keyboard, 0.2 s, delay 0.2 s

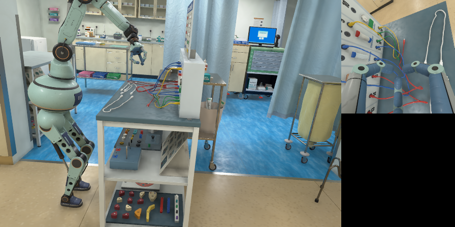R -170 251 1660, 37 72 -59, -66 65 38, 21, tips 0 -19 133, 16 9 133, -16 9 133. Base. Camera 1336, 2 33 94, 100 -7 0

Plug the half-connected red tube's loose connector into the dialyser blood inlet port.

> d13 f32 s34 i3 e8 l2
